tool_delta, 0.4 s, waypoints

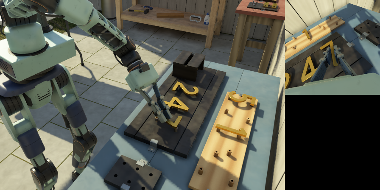R 75 577 658, 50 64 -58, -76 0 -66, 13. Base. Camera 633, 0 60 80, 100 0 0

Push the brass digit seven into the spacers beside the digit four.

R488500510500500500487 B500500500
